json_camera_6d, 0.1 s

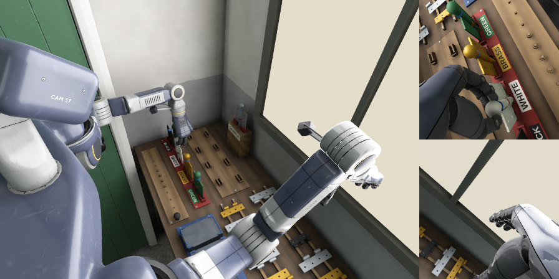R 314 120 607, 0 75 66, 83 -36 42, 96, tips 15 -12 123, 21 106 124, 4 106 125, -13 107 122, -28 104 102. L -146 -1 1151, -23 46 86, -51 -81 30, 19, tips 16 -29 124, 24 -63 125, 7 -63 125, -10 -43 56, -22 -42 51. Base. Camera 1749, 0 -75 -66
{"right": {"position": [0.314, 0.120, 0.607], "rotation": [-0.554, -0.547, 0.627, 0.832, -0.364, 0.418], "gripper": 0.096, "thumb": [0.015, -0.012, 0.123], "index": [0.021, 0.106, 0.124], "middle": [0.004, 0.106, 0.125], "ring": [-0.013, 0.107, 0.122], "little": [-0.028, 0.104, 0.102]}, "left": {"position": [-0.146, -0.001, 1.151], "rotation": [-0.830, 0.366, -0.420, -0.508, -0.808, 0.299], "gripper": 0.019, "thumb": [0.016, -0.029, 0.124], "index": [0.024, -0.063, 0.125], "middle": [0.007, -0.063, 0.125], "ring": [-0.010, -0.043, 0.056], "little": [-0.022, -0.042, 0.051]}, "base": [0.000, 0.000, 0.000]}

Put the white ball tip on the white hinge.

{"right": {"position": [0.314, 0.120, 0.607], "rotation": [-0.554, -0.548, 0.627, 0.833, -0.364, 0.418], "gripper": 0.096, "thumb": [0.015, -0.012, 0.123], "index": [0.021, 0.106, 0.124], "middle": [0.004, 0.106, 0.125], "ring": [-0.013, 0.107, 0.122], "little": [-0.028, 0.104, 0.102]}, "left": {"position": [-0.147, -0.001, 1.151], "rotation": [-0.990, 0.092, -0.106, -0.128, -0.902, 0.413], "gripper": 0.004, "thumb": [0.016, -0.043, 0.120], "index": [0.023, -0.056, 0.123], "middle": [0.006, -0.056, 0.123], "ring": [-0.011, -0.042, 0.057], "little": [-0.022, -0.042, 0.051]}, "base": [0.000, 0.000, 0.000]}
